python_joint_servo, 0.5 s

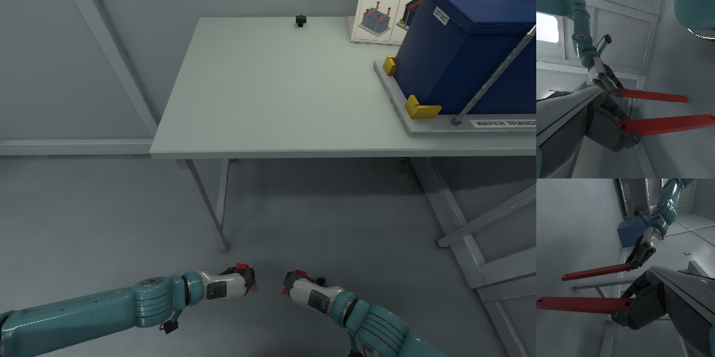R joints 9 34 -43 114 7 -19 -36, 421 -78 434, 60 7 -80, 17 96 21, 12, tips 17 29 124, 16 66 125, 6 45 62. L joints 45 47 -80 109 -6 -9 -8, 436 64 435, 59 -25 -77, 17 97 -19, 13, tips 17 -27 125, 15 -64 125, 6 -45 62. Torso joints 23. Base. Head 0 55. Camera 290 0 1054, 57 0 -82, 0 -100 0
right.servo_j([0.157, 0.600, -0.742, 1.997, 0.124, -0.324, -0.626])
right.gripper.move(0.012)
right.move_thumb(0.017, 0.029, 0.124)
right.move_index(0.016, 0.066, 0.125)
right.move_middle(0.006, 0.045, 0.062)
left.servo_j([0.791, 0.826, -1.394, 1.908, -0.104, -0.165, -0.141])
left.gripper.move(0.013)
left.move_thumb(0.017, -0.027, 0.125)
left.move_index(0.015, -0.064, 0.125)
left.move_middle(0.006, -0.045, 0.062)
torso.move(0.023)
base.move(0.000, 0.000, 0.000)
head.move(0.001, 0.959)

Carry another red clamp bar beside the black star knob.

right.servo_j([0.156, 0.601, -0.742, 1.998, 0.125, -0.322, -0.626])
right.gripper.move(0.000)
right.move_thumb(0.018, 0.046, 0.119)
right.move_index(0.018, 0.051, 0.120)
left.servo_j([0.792, 0.828, -1.395, 1.912, -0.103, -0.166, -0.141])
left.gripper.move(0.000)
left.move_thumb(0.017, -0.044, 0.120)
left.move_index(0.018, -0.049, 0.120)
base.move(0.023, -0.033, 0.000)
